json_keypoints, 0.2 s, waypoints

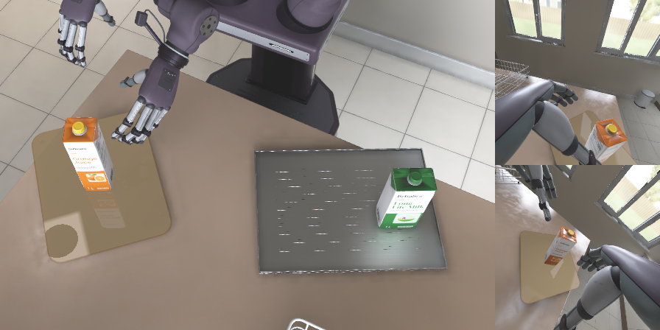R 624 -188 282, 0 0 -100, 100 0 0, 114, tips 15 -24 137, 21 109 141, 4 109 141, -13 110 136, -28 111 118. L 781 -18 309, 31 -61 -73, -89 -45 0, 114, tips 16 25 137, 21 -109 141, 4 -109 140, -13 -110 136, -28 -111 118. Camera 1344 527 1316, -47 -21 -86, -43 90 1
{"right": {"points": [624.0, -188.3, 401.8, 556.6, -188.2, 282.0, 690.8, -188.2, 281.6], "thumb": [15.1, -24.4, 137.4], "index": [21.1, 109.2, 140.6], "middle": [3.9, 109.5, 140.5], "ring": [-12.6, 110.0, 135.9], "little": [-28.1, 111.1, 118.2]}, "left": {"points": [743.5, 55.4, 397.1, 720.7, -47.8, 309.2, 840.7, 12.3, 309.8], "thumb": [15.6, 24.8, 137.3], "index": [21.3, -109.3, 140.8], "middle": [4.2, -109.2, 140.4], "ring": [-12.7, -110.4, 136.2], "little": [-28.4, -111.2, 118.1]}}

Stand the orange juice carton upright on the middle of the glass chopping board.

{"right": {"points": [624.2, -188.3, 401.8, 557.0, -188.3, 281.9, 691.2, -188.3, 281.8]}, "left": {"points": [744.3, 57.7, 399.5, 719.9, -45.1, 311.5, 840.3, 14.2, 311.3], "thumb": [15.6, 24.9, 137.7], "index": [21.3, -109.4, 140.8], "middle": [4.3, -109.4, 140.8], "ring": [-12.9, -110.5, 135.9], "little": [-28.5, -111.1, 118.2]}}
